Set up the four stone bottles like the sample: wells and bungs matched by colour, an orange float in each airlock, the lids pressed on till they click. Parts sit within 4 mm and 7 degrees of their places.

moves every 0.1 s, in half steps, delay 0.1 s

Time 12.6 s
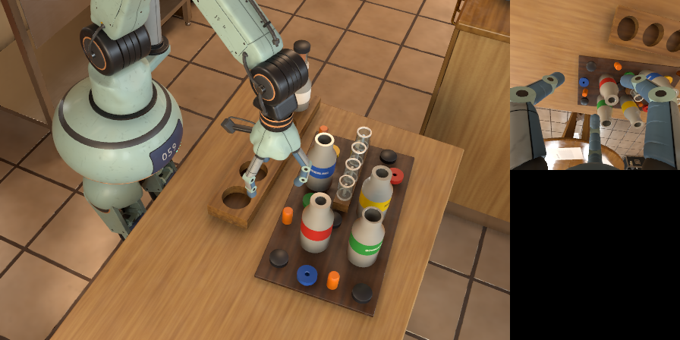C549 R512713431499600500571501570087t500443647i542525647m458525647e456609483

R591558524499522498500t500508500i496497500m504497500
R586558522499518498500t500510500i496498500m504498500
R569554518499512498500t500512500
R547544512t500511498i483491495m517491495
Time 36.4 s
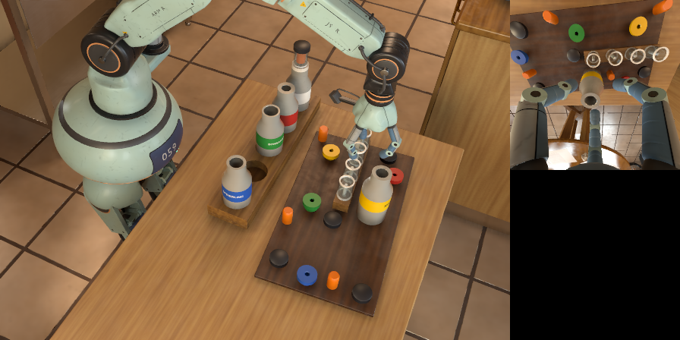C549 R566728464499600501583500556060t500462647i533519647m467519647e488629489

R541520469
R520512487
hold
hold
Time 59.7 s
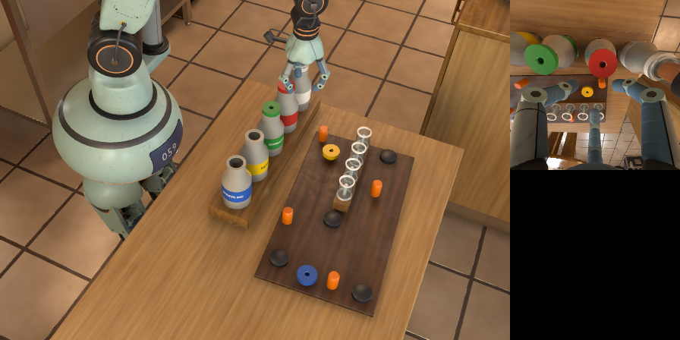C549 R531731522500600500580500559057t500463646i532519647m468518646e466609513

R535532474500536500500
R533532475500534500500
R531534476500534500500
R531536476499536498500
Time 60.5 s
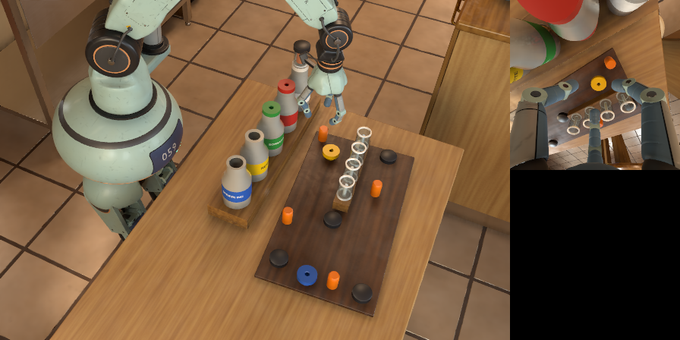C549 R545746511500600500600500509057t500463646i532518647m468518646e483620510

R526544480499536498500
R523550482500536500500
R521554484500534500500
R515552489499524498500
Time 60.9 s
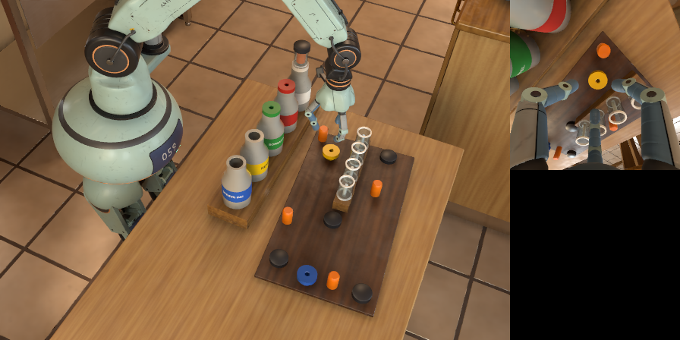C549 R551756507500600500598501482057t500463646i532518647m468518646e491628508

R508550492499514498500
R505530496
R502510499502502499500
hold
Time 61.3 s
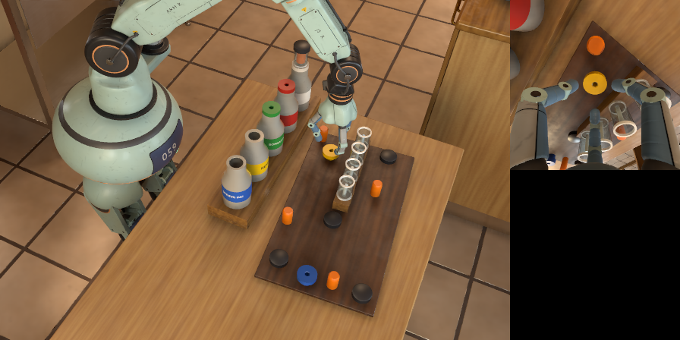C549 R553765506500600500596500473057t500463646i532518647m468518646e496635507

R498500501500500500500
hold
hold
R500520500
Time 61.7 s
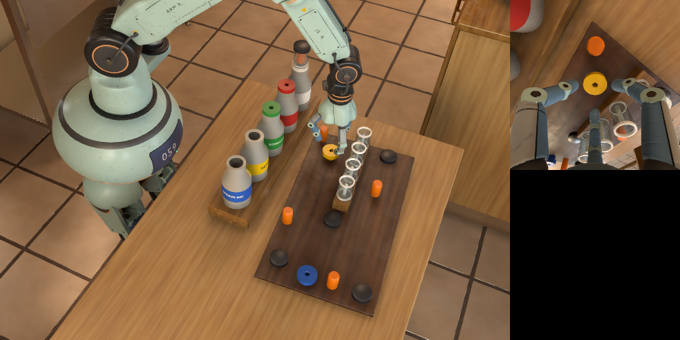C549 R552765506500600500596500473057t500463646i532518647m468518646e496635506

R500540500
R502546499
R500540500
R500524500
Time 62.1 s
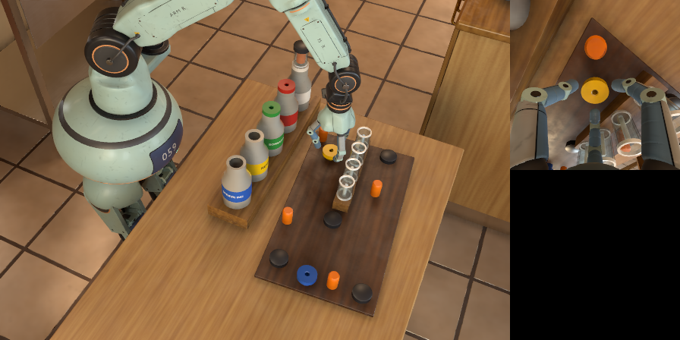C549 R552772506500600500596500473057t500463646i532518647m468518646e500639506

hold
hold
hold
Rt500512500i490494500m510494500
hold
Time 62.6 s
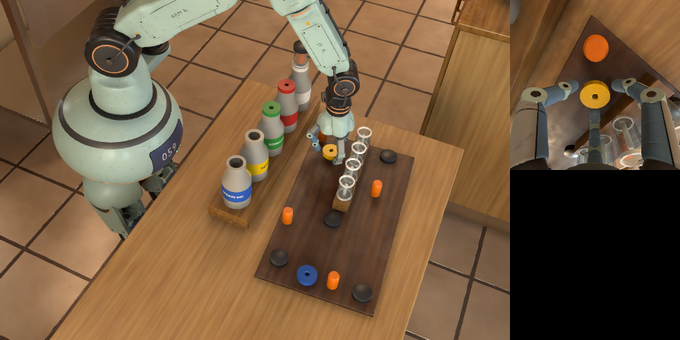C549 R552774506500600500596500473057t500464646i532518647m468518647e501641506

Rt500512500i489494500m511494500
Rt500503499i495497498m505498498
Rt500514493i481489490m519489490
Rt500525486i468481478m532481479
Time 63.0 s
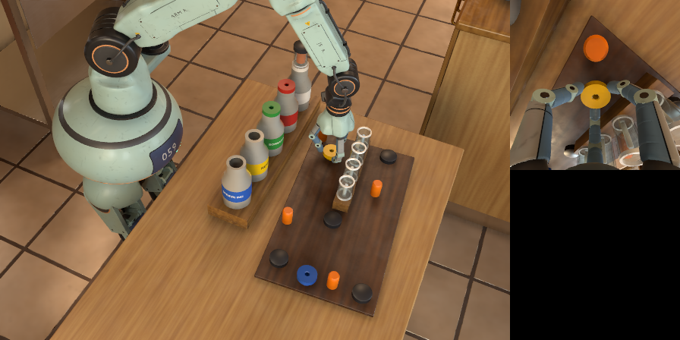C549 R552774506500600500596500473041t500472647i525514647m475514647e501641506

Rt500530483i463479473m536479474
Ri464480475m535480475
Rt500528485
hold
hold
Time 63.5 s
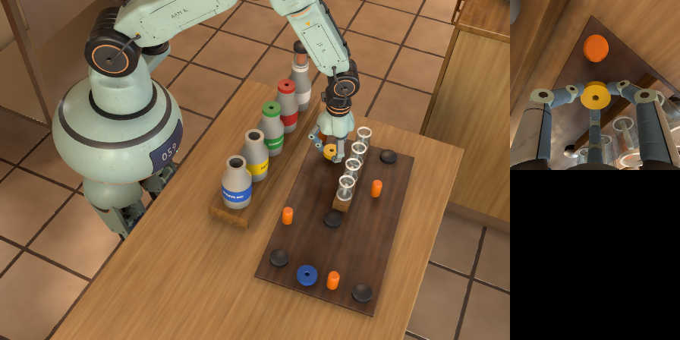C549 R552774506500600500596500473037t500474645i524514646m476514646e501641506

hold
R496488500500498500500
R489470496500496500500
R476450489500486500500
R458436483500474500500
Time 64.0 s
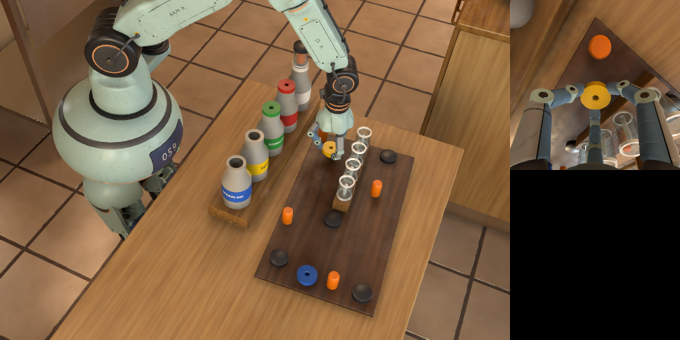C549 R551770505500600500597500475037t500474645i524514646m476514646e499639506

R446428480498466501500
R440426476498464501500
R440430476501464502500
R441432475501462502500
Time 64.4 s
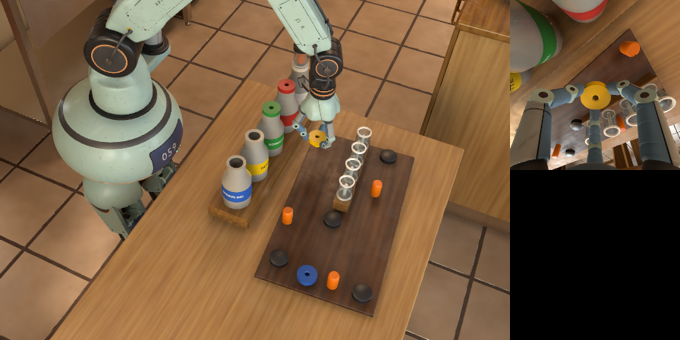C549 R539755500501600500600499500037t500474645i524514646m476514646e487625504

R441432475499462503500
R438432477499464503500
R434436474500464500500
R431442471500464500500
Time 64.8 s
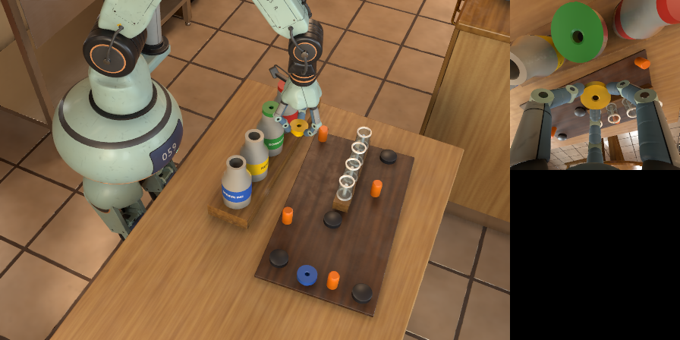C549 R526740495501600500596499528037t500474645i524514646m476514646e471612503

R426450469499464503500
R420458467499464503500
R424474470499472503500
R436494473498484501500
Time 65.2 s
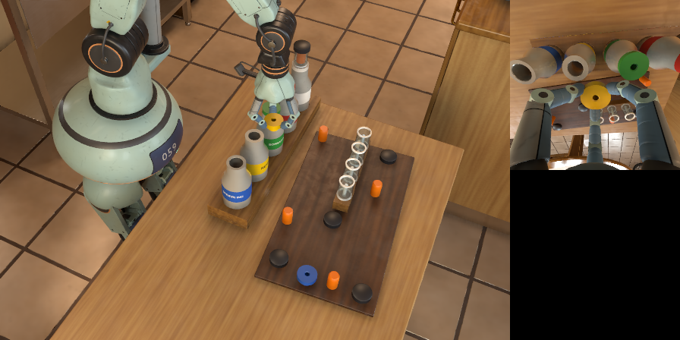C549 R509730489501600500585499552037t500474645i524514646m476514646e453604502

R457504481
R482502493501498502500
Rm535479475
hold
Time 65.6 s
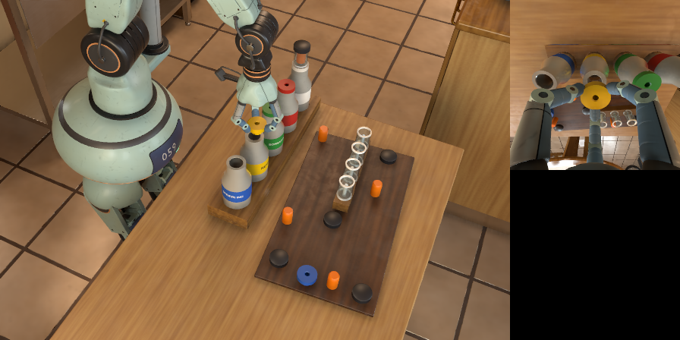C549 R502730486500600501582499557037t500474645i524514646m476514646e446602503

hold
R494510501
R490520502
R492520501
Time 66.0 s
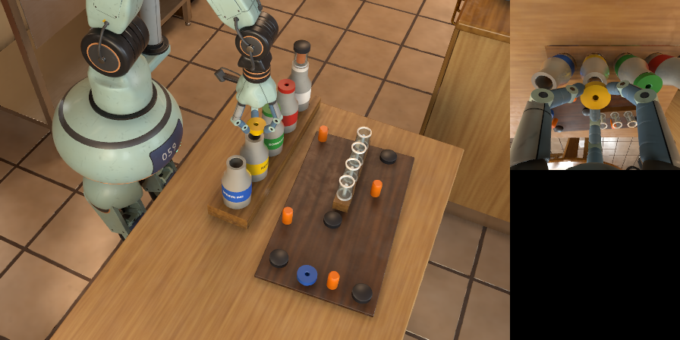C549 R501731486500600500583500556037t500474645i524514646m476514646e447602502

R496516502500498500500
R500512500500484500500
R502512499500470500500
R502516499500464500500
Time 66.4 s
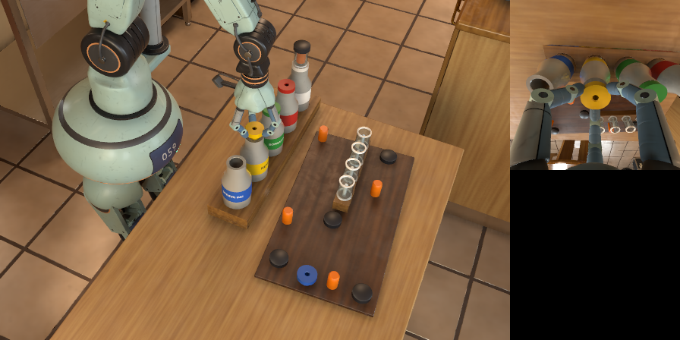C549 R500734486500600501578500563037t500474645i524514646m476514646e449603502

R500520500500464500500
R500526500500464500500
R500528500500466500500
R500520500500478500500
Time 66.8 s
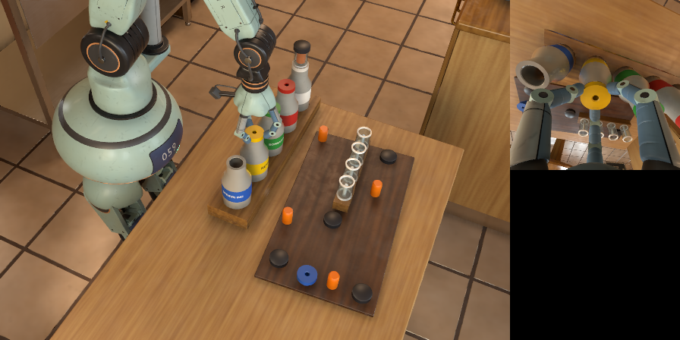C549 R500738486500600501558500581037t500474645i523514645m476513645e453604501

hold
R502516499500498500500
hold
Rt500522490i473483485m529485485
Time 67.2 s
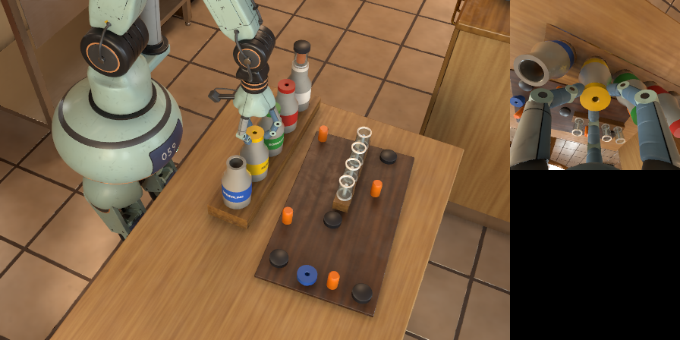C549 R500738486500600500553500585037t500474645i522515645m475512645e453604500

R502508499t500508497i490494496m511495496
R502500499t500499500i501500500m499500500
R502498499t500497500i502501500m498501500
R501494497t500495500i503502500m496502500
R501476497t500492501i507503501m495504501
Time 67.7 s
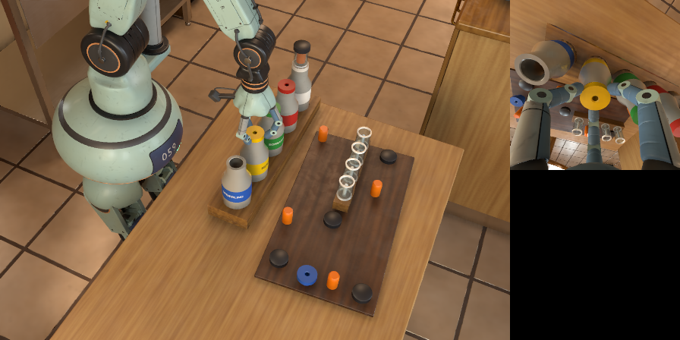C549 R500738486500600501553500585042t500472645i524516645m473513645e453604501

R504458489500504500500t500493501i508503501m495505501
R514458466500514500500m497504501
R525470437500524500500i503501500
R537496414500532500500
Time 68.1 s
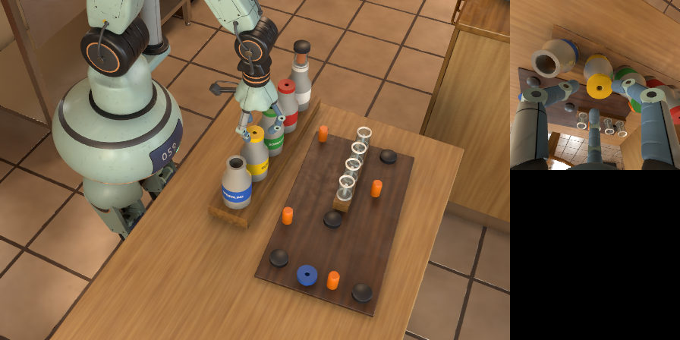C549 R502731482500600500556499583056t500464646i532519646m468517646e448602501

R540518402500536500500i500499500
R540534400498538501500t500499500
R539542403498538501500
R539546405498536501500
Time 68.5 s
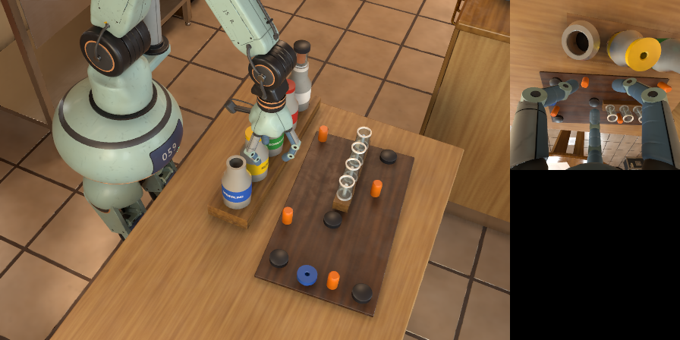C549 R510733462500600501576499565057t500464646i532519646m468518646e458607492

R539548405497536499500
R538550405499538498500
R538552407499538498500
R539554409497538499500
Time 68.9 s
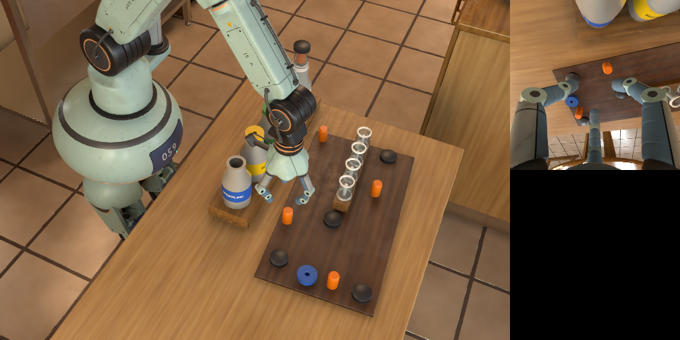C549 R518743442500600501591500542058t500463646i532518646m468518646e470618478

R537556410497536499500
R537560410498534501500
R537560414497530499500
R530554433497520499500
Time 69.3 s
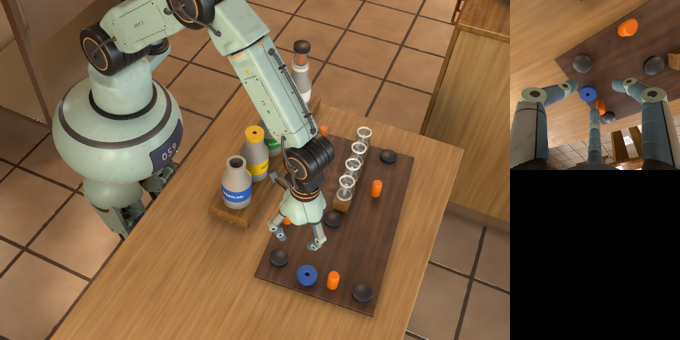C549 R526755422499600501599500516058t500463646i532518646m468518646e479633465

R519544457
R508528479499502498500
R504510494
hold
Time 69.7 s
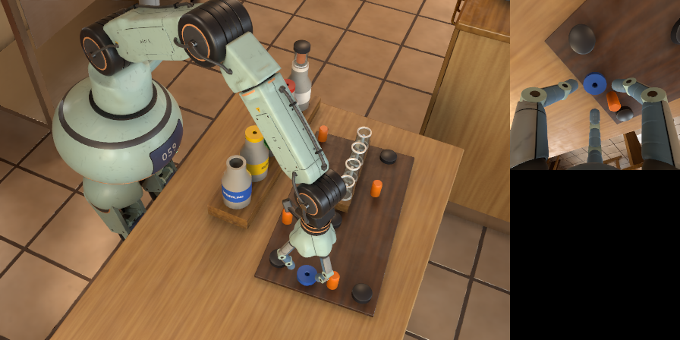C549 R530764411500600501600500507058t500463646i532518646m468518646e483645457

hold
R500522500
R500542500
R500548500
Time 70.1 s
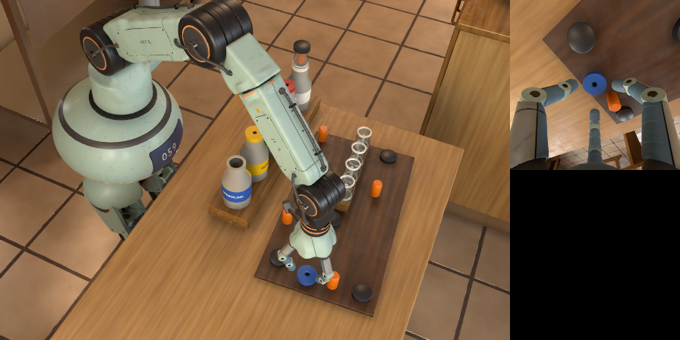C549 R531766411500600500600500507058t500463646i532518646m468518646e483646457

R500540500
R499526503
R500508500
R500500500
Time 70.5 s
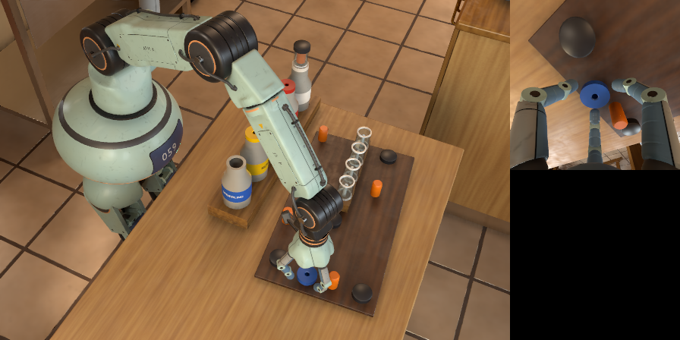C549 R531775411500600500600500507058t500463646i532518646m468518646e485651455

hold
Rt500505500i495498500m505498500
Rt500511500i490495500m510494500
Rt500511500i490495500m510494500
Ri494496500m506496500
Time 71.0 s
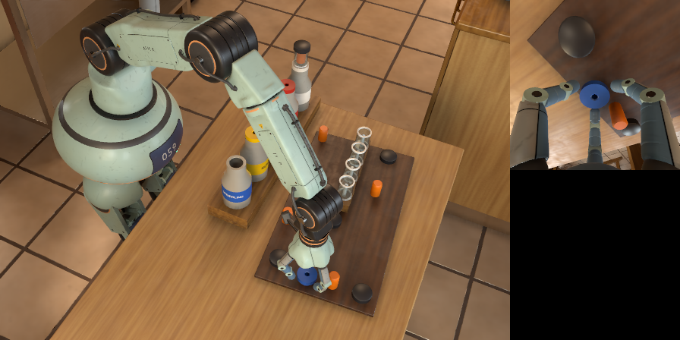C549 R531775411500600500600500507050t500467646i529517646m471516647e485651455

Rt500507497i490494496m511494495
Rt500519491i476486487m525486486
Rt500529484i464479475m536479474
Rt500529484i464480475
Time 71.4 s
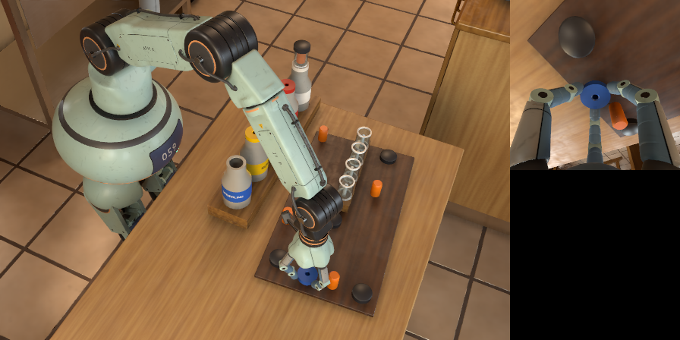C549 R531775411500600500600500507039t500473646i525514646m476514646e485651455

Rt500528485
Rm534480477
hold
hold
R498496501
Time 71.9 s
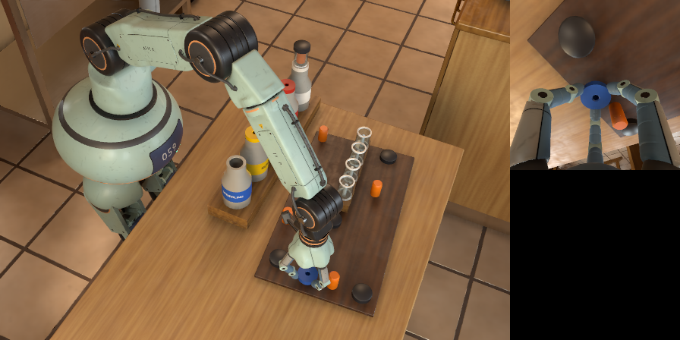C549 R531775411500600500600500507038t500474645i524514646m477514645e485651455

R494480507500498500500
R487460516500496500500
R474442535500490500500
R460430554500482500500
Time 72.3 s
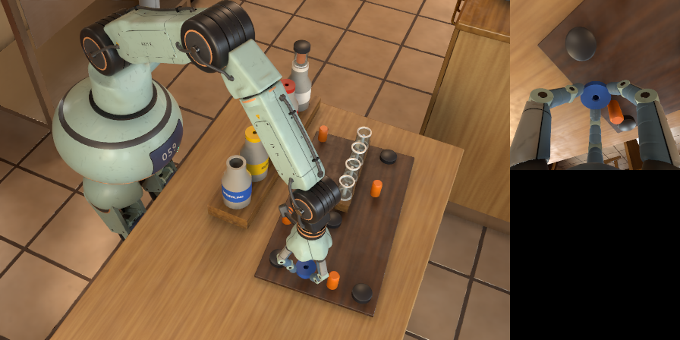C549 R528769414500600500600500510038t500474645i524514646m477514645e484647457

R453426562500478500500
R452426564501476502500
R450428565501476502500
R451430567501478502500
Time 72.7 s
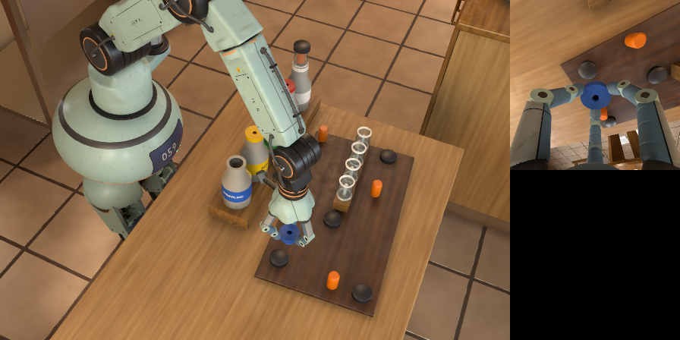C549 R518753428501600500597500526038t500474645i524514646m477514645e475629467

R451432567501478502500
R450432570501476502500m534479477
R445436574501476502500
R443444575501478502500
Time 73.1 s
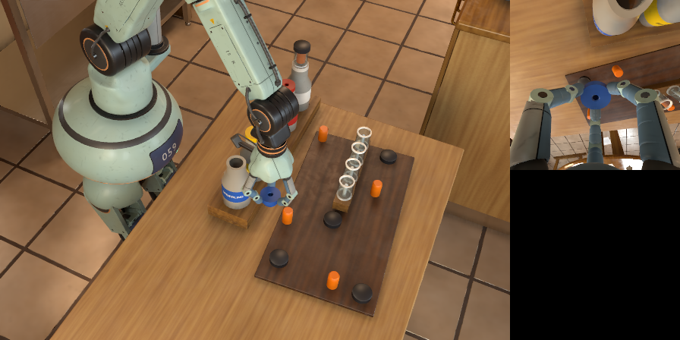C549 R508738442501600499591500542038t500474645i524514646m477514645e463614480

R442454577503478501500
R440466578503482501500
R451486567501488502500
R465500550501494502500
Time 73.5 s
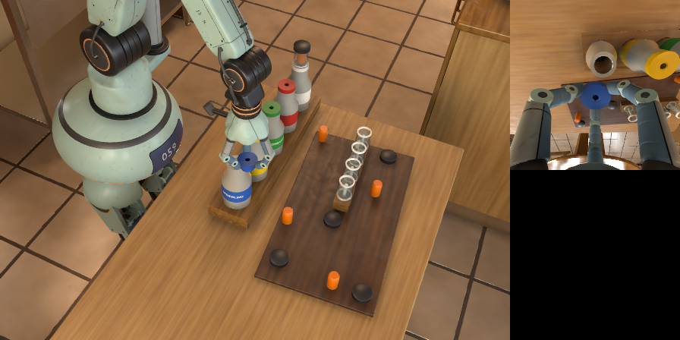C549 R495729459501600499584500555038t500474645i524514646m477514645e448604494

R481504526
R494502507t500527486i464481475m533478477
hold
hold
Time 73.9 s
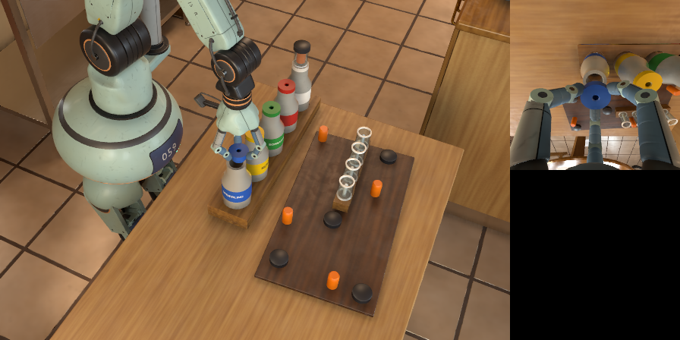C549 R491730464500600500583500556037t500474645i524514645m477513645e444602498

R494510502
R488520503i465480476m535480476
R492520501
R498516501500498500500
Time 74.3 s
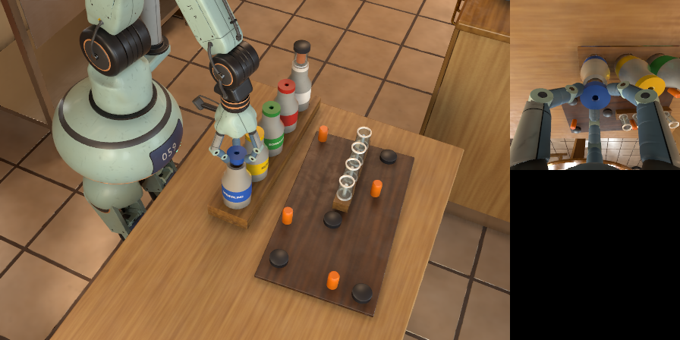C549 R490733464500600500583500556037t500474645i523515645m476513645e445602497

R500512500500484500500
R500512500500470500500
R500516500500464500500
R500522500500464500500
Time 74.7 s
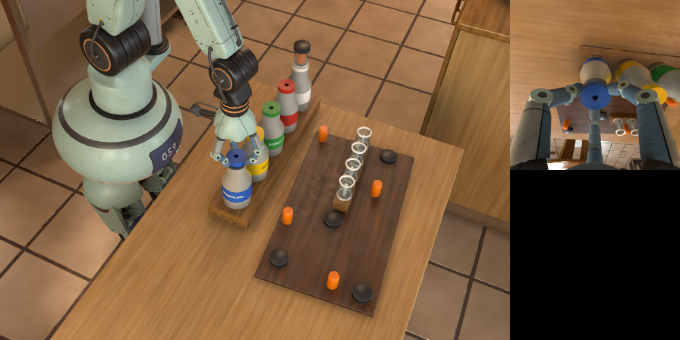C549 R490735464500600500574500568037t500474645i523515645m476513645e447603495

R500528500500464500500
R500532500500464500500i467479478m536481477
R500528500500476500500
hold
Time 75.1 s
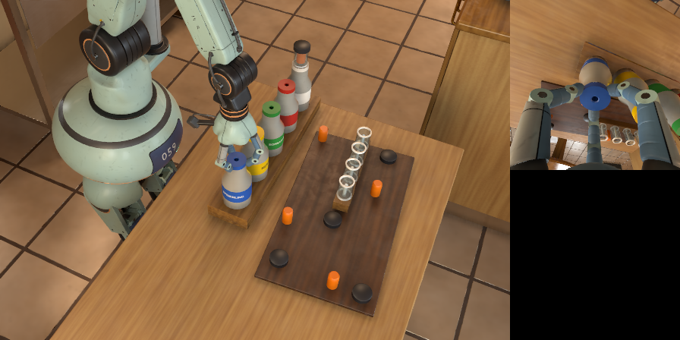C549 R490738464500600500554500584037t500474645i522515644m475512645e450604494

hold
R502508499t500521490i475483485m529486484
R502500499t500507497i491494496m511495496
R502498499t500499500i501500500m499500500
R502496499t500497500i502502500m498501500
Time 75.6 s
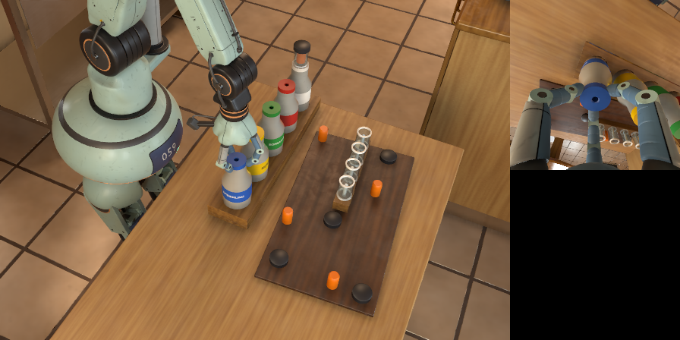C549 R490738464500600500553500585038t500473645i522516644m474512646e450604494

R503480501t500496500i503502500m496502500
R512462502t500492501i507503501m494505500
R540460502t500492501i508502501
R573470503t500495501i506501502m497504501
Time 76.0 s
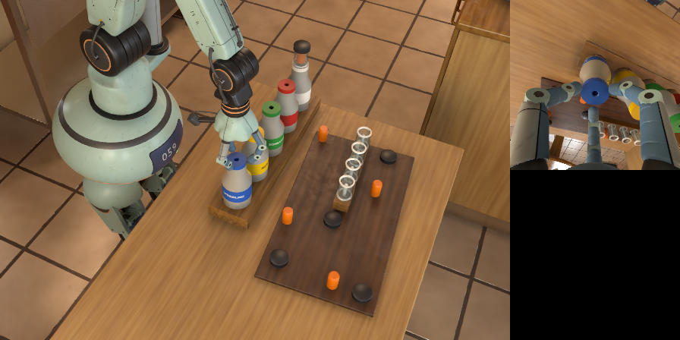C549 R491734464500600500553500585048t500468645i526518645m471514646e447603496

R596486504i503500501
R605500505
R605510505500498500500
R605514505
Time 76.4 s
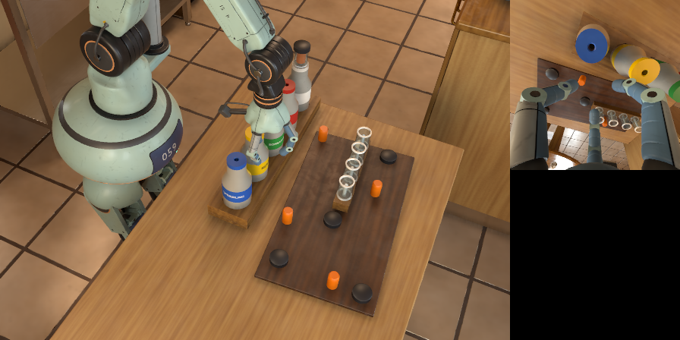C549 R510730465500600500553500585058t500463646i532519646m467518647e455606494

R605518505
R605522505
R605528505501498497500
R602534504
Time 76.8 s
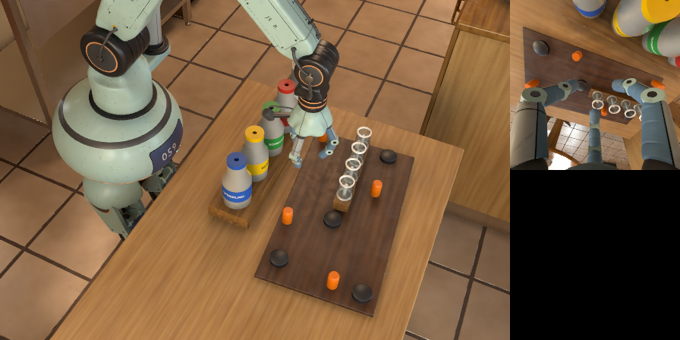C549 R533734466499600500552501585058t500463646i532519646m467518647e472615491

R596544504
R585554505
R558558503
R530552500
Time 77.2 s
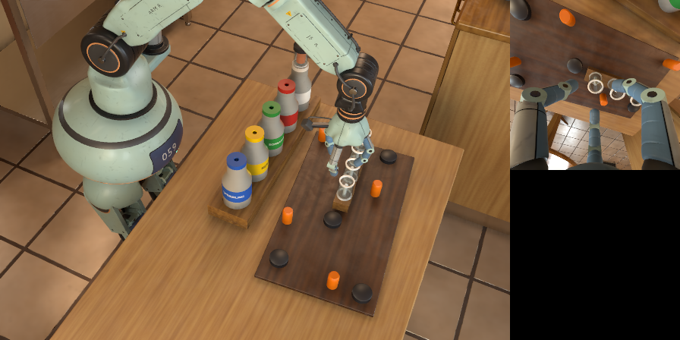C549 R553743467499600500551500586058t500463646i532519646m467518647e487628489

R510530498
hold
hold
hold
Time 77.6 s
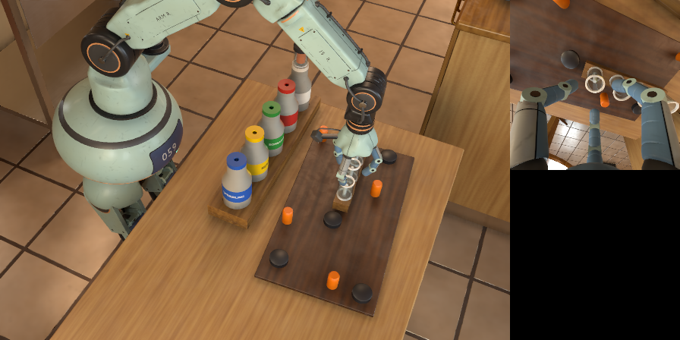C549 R557750467500600500551500586058t500463646i532519646m467518647e492634488

R498520501t500504500i497498500m504499500
R498540501t500507498i490494497m511495497
R498552501t500503500i497498500m503499500
R500552500t500510497i487492496m513492495
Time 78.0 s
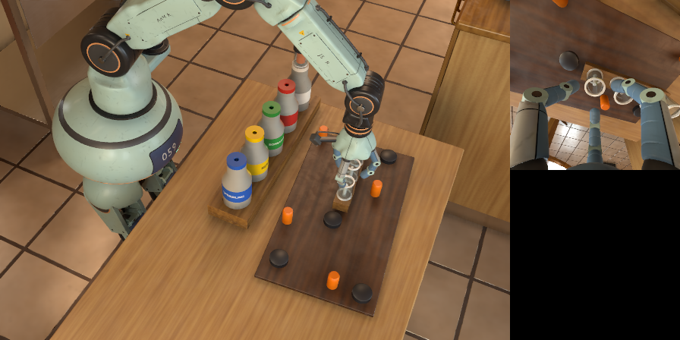C549 R557754467500600500551500586051t500467646i529517646m471517646e493636488

R500544500t500499501i503501501m497501501
R500534500t500498501
R500520500
Ri503502501
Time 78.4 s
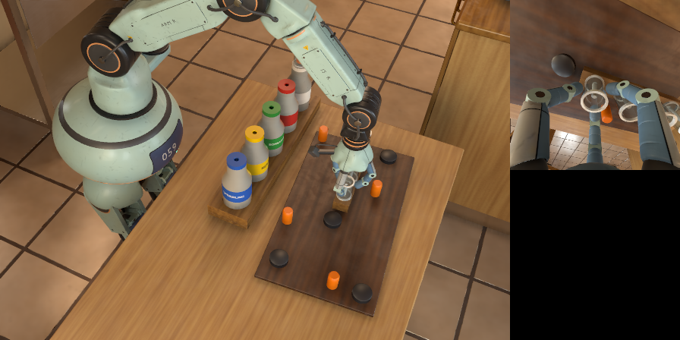C549 R557764468500600500551500586043t500470646i525515645m475514645e497641487

hold
hold
R497500499t500511500i491495500m510495500
hold
Rt500512500i490494500m510494500
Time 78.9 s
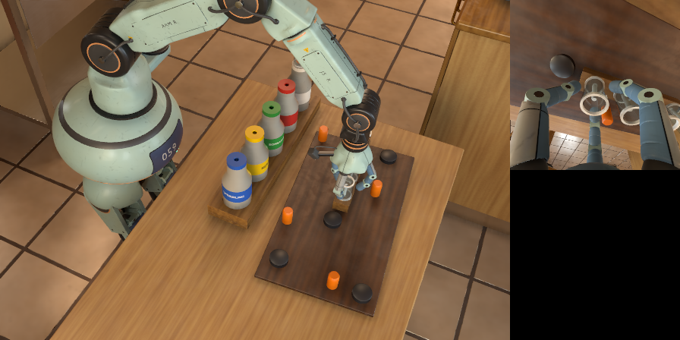C549 R557765467500600500551500586046t500469646i527516646m473515646e497641487

Rt500502499i497498499m503498499
Rt500505497i493496496m507496496
R500498500t500509495i488493493m512493493
R500480500t500510496i487493494m513492494
